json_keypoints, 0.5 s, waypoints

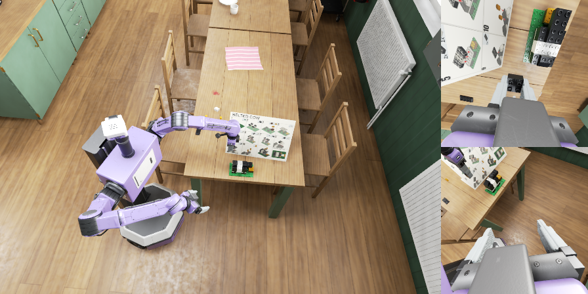R 505 -71 1091, 31 57 -76, 88 -48 0, 94. L 484 407 907, -1 0 -100, 31 -95 -1, 30. Base. Camera 772 -557 2431, -19 51 -84, 91 40 4
{"right": {"points": [468.3, -138.7, 1182.7, 455.3, -43.2, 1091.2, 555.4, -97.8, 1091.0]}, "left": {"points": [485.4, 406.6, 1027.2, 492.2, 383.2, 907.1, 476.4, 431.0, 907.4]}, "base": [0.0, 0.0, 0.000]}

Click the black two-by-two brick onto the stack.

{"right": {"points": [468.6, -138.7, 1182.8, 455.5, -43.2, 1091.3, 555.6, -97.8, 1091.2]}, "left": {"points": [601.8, 372.4, 1002.2, 605.1, 362.5, 882.2, 598.3, 381.3, 882.2]}, "base": [0.1, 0.0, 0.000]}
